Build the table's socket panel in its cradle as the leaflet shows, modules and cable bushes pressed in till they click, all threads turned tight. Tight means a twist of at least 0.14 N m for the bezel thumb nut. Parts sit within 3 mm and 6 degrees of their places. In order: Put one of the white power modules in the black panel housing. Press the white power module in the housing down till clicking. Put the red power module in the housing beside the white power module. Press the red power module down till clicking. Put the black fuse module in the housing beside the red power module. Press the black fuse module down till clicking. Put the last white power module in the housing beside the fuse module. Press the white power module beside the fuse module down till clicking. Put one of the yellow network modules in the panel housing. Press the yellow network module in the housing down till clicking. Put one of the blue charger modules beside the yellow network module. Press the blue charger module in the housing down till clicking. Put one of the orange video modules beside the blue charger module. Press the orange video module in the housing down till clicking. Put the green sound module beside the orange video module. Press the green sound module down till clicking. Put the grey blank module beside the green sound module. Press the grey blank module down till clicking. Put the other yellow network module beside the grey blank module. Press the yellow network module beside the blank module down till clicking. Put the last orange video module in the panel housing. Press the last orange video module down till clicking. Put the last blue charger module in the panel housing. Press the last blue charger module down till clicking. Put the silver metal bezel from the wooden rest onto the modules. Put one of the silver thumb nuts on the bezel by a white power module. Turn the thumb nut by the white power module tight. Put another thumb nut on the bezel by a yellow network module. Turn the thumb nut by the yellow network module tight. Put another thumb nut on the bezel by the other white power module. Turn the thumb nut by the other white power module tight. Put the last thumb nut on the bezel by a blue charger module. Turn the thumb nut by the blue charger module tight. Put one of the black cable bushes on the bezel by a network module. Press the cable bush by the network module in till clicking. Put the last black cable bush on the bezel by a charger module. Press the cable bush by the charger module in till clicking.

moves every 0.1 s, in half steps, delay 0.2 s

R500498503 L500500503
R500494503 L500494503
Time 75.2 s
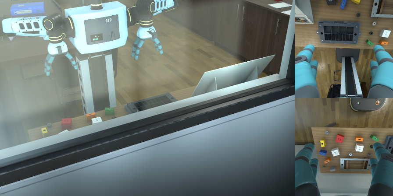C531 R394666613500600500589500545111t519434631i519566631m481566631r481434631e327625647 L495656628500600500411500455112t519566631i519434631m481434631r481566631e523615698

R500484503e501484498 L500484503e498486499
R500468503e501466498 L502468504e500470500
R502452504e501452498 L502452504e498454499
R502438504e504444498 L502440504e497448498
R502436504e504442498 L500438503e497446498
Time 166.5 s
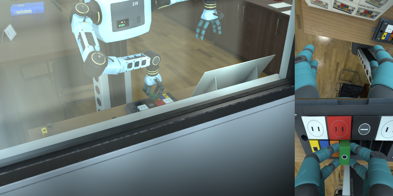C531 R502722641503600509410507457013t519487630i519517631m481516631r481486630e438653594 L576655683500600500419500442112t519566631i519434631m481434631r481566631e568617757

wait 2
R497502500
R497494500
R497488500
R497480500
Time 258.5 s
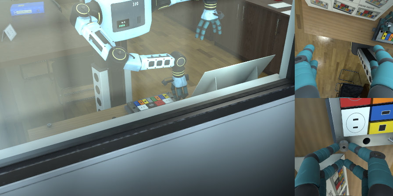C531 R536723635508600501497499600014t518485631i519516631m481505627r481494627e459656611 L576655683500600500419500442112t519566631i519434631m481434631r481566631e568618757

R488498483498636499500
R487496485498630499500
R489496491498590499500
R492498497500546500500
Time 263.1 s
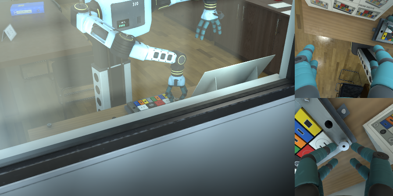C531 R532722631500600492600500500027t519479631i519522631m481521631r481479631e468636605 L576655683500600500419500442112t519566631i519434631m481434631r481566631e568618757

R499500502500486500500
hold
hold
Rt500505500i500495500m500496500r500504500
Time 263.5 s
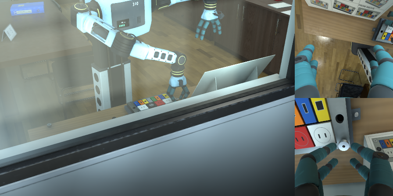C531 R533723631503600492596500529027t519479631i519522631m481521631r481479631e468636605 L576655683500600500419500442112t519566631i519434631m481434631r481566631e568618757

R497500500
R497500500498504499500t500505500i500495500
R496502499498510499500t500505500i500495500m500496500r500504500
R496500499500518500500t499500500i500499500m500496501r500504501
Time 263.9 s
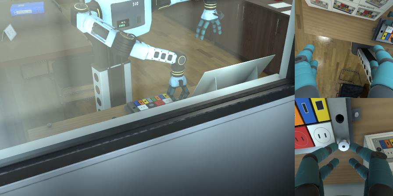C531 R533723631503600492596500528018t519483631i519517631m481517631r481483631e468636605 L576655683500600500419500442112t519566631i519434631m481434631r481566631e568618757

R493500500500532500500t500499500
R487500500500566500500t500504499i500494498m500497499r500503499e496514502
R482500501500602500500t500511496i500485494m500489495r500511495
R479500504500626500500t500516493i500478490m500482490r500518490
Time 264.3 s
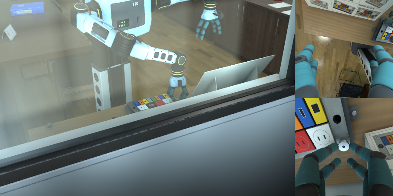C531 R532723631501600491600500509018t519483631i519517631m481514631r481486631e468636606 L576655683500600500419500442112t519566631i519434631m481434631r481566631e568618757

R480498507498634499500t500516493i500477489m500483491r500517491
R481498511498636499500r500512494
R482498514500636500500i500477489
R487498517500636500500
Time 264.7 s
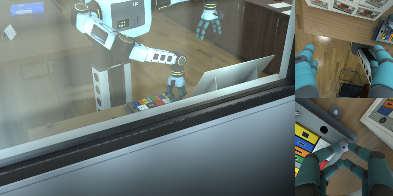C531 R529723632495600493576499435013t519485630i519515631m481506627r481494627e467640606 L576655683500600500419500442112t519566631i519434631m481434631r481566631e568618757

R489498517500636500500t500515494
R493498520500636500500
R497498520500636500500
R503498520500636500500
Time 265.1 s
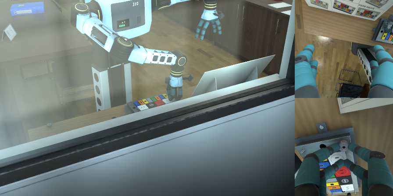C531 R527723635491600499503500400013t519485630i519515631m481506627r481494627e466643606 L576655683500600500419500442112t519566631i519434631m481434631r481566631e568618757

R505498519500636500500e490526507
R508498516500636500500
R512498514498636499500
R514498511498636499500
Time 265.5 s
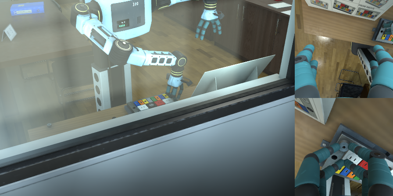C531 R528723639493600506428500431013t518485630i519515631m481506627r481494627e464647607 L576655683500600500419500442112t519566631i519434631m481434631r481566631e568618757

R515498507498636499500
R516498502500636500500
R517498498500636500500
R516498495500636500500
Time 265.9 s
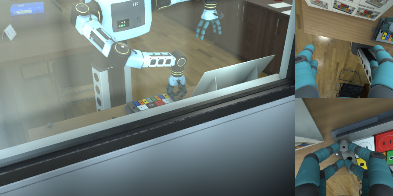C531 R532723640500600509400499507013t518485630i519515631m481506627r481494627e462650608 L576655683500600500419500442112t519566631i519434631m481434631r481566631e568618757

R514498491498636499500
R513498487498636499500
R509498484498636499500e489524514
R505498484498636499500
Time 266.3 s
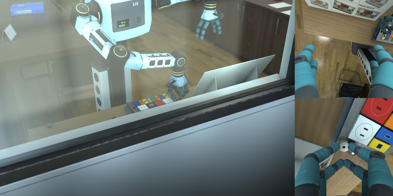C531 R535723638506600506439499579013t518485630i519515631m481506627r481494627e461653609 L576655683500600500419500442112t519566631i519434631m481434631r481566631e568618757

R502498481498636499500
R497496480498636499500
R493496482500636500500
R489498484500636500500
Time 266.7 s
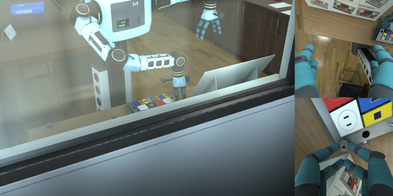C531 R536723635509600499518500598013t518485630i519515631m481506627r481494627e459658612 L576655683500600500419500442112t519566631i519434631m481434631r481566631e568618757

R487498485500628500500
R489496491498590499500
R492496497498546499500
hold
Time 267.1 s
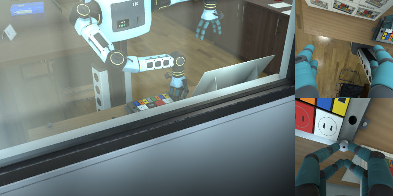C531 R534723632505600493580500560013t518485631i519515631m481506627r481494627e457661615 L576655683500600500419500442112t519566631i519434631m481434631r481566631e568618757

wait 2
Rt500511496i500482492m500492496r500508496
R500496500500498500500t500504499i500494498m500497499r500503499
R500494500500492500500t500499500i500501500m500501500r500499500
R500494503500480500500t500497500i500503500m500503500r500497500
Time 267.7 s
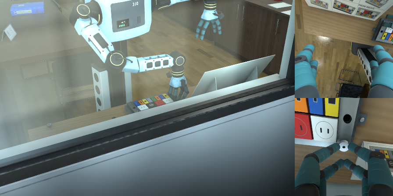C531 R534723632505600493584500555014t518485631i519515631m481506627r481494627e457661615 L576655683500600500419500442112t519566631i519434631m481434631r481566631e568618757

R505494506500444500500t500496500i500505500m500505500r500495500
R507496510500406500500t500495500i500506500m500509502r500490502
R506498515500380500500i500503500m500510503r500490503
R504498518502372501500t500498500m500509503r500491503
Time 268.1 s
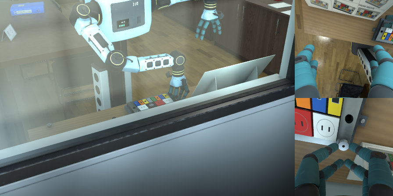C531 R535722632507600494571500571022t519481631i519519631m481510628r481491628e458660614 L576655683500600500419500442112t519566631i519434631m481434631r481566631e568618757

R501498518502370501500m500506502r500494502
R498498519500370500500m500504501r500496501
R494498518501370498500
R489500517501370498500
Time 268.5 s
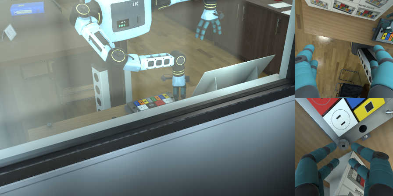C531 R536722636509600500500500600027t519478631i519521631m481519631r481481631e460656611 L576655683500600500419500442112t519566631i519434631m481434631r481566631e568618757

R485498516500370500500m500501500r500499500
R483498515500370500500
R481498511500370500500
R480498507502370501500
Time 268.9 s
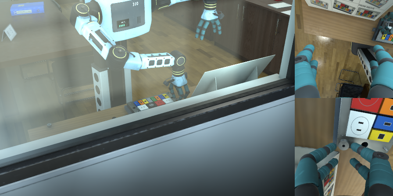C531 R535722639506600506428500569027t519478631i519521631m481521631r481479631e461652608 L576655683500600500419500442112t519566631i519434631m481434631r481566631e568618757

R479498504502370501500
R478498499500370500500
R478498496500370500500
R480498493500370500500
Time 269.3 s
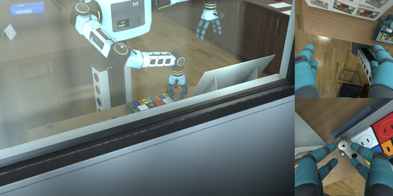C531 R531722640499600509400499497027t519478631i519521631m481521631r481479631e463648607 L576655683500600500419500442112t519566631i519434631m481434631r481566631e568618757

R483498489500368500500
R485498486500368500500
R488498483500370500500
R489498481500370500500e506488499
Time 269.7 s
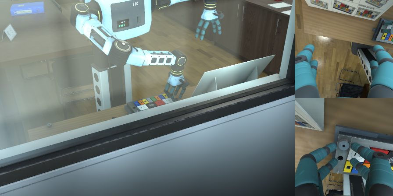C531 R528722638493600505433499425027t519478631i519521631m481521631r481479631e465645606 L576655683500600500419500442112t519566631i519434631m481434631r481566631e568618757

R495498481502370501500
R497498480502370501500
R503502482500368500500
R505502484500374500500
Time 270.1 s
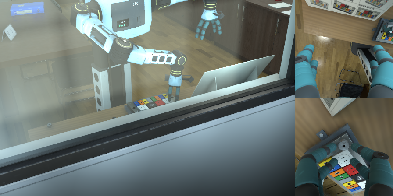C531 R527722635491600499507500400027t519478631i519521631m481521631r481479631e466642606 L576655683500600500419500442112t519566631i519434631m481434631r481566631e568617757

R504502491500412500500
R502500494500456500500
R498500499500486500500
hold
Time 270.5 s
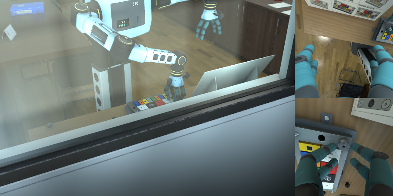C531 R528723632493600494568500426027t519478631i519521631m481521631r481479631e467640606 L576655683500600500419500442112t519566631i519434631m481434631r481566631e568617757

hold
R497500500t500505500i500495500m500496500r500505500
hold
R497500500501504498500t500505500i500495500m500496500
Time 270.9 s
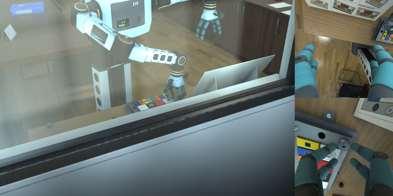C531 R528723632493600493570500428023t519480631i519519631m481520631r481481631e467640606 L576655683500600500419500442112t519566631i519434631m481434631r481566631e568617757

R494500501501510498500t500505500i500495500m500496500r500505500
R493500502500518500500t500501500i500498500m500496500r500504500
R494500505500532500500i500501500m500496500
R493500510500566500500t500506498i500491497m500493498r500507498
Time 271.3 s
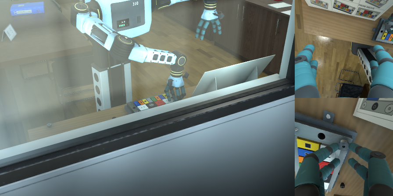C531 R528723632494600494566500425017t519484632i519517632m481516631r481485631e466640606 L576655683500600500419500442112t519566631i519434631m481434631r481566631e568617757

R492500514500602500500t500512496i500482493m500486494r500514494
R492498517500626500500t500516493i500476489m500481490r500519490
R494498521500634500500m500485492
R500498520498636499500t500516493i500476489r500513493
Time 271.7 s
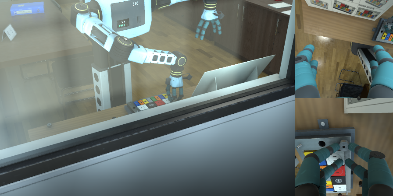C531 R527723635491600498519500402014t518485631i519515631m481506628r481494628e466642606 L576655683500600500419500442112t519566631i519434631m481434631r481566631e568617757

R503498520498636499500m500488494
R507498518500636500500
R509498514500636500500
R513498513500636500500e490526507
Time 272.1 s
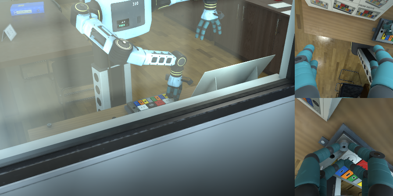C531 R528723638493600505440500420013t518486631i519515631m481506627r481495627e464645607 L576655683500600500419500442112t519566631i519434631m481434631r481566631e568617757

R514498508500636500500
R516498505500636500500
R517498501500636500500
R515498497498636499500
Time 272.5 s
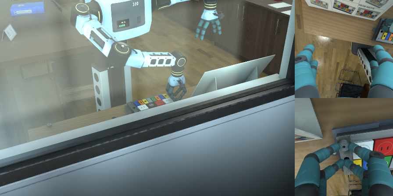C531 R531723640499600509400499491013t518485631i519515631m481506627r481495627e462650608 L576655683500600500419500442112t519566631i519434631m481434631r481566631e568618757

R515498494498628499500
R509498494498590499500
R502498497500546500500
hold
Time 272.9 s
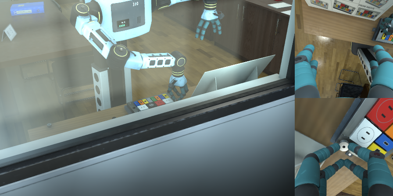C531 R534723639505600507421500562013t518486631i519515631m481506627r481495627e461652609 L576655683500600500419500442112t519566631i519434631m481434631r481566631e568618757

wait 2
Rt500512495i500482492m500491495r500509495
Rt500504499i500494498m500497499r500503499
Rt500499500i500501500m500501500r500499500
Rt500497500i500503500m500503500r500497500
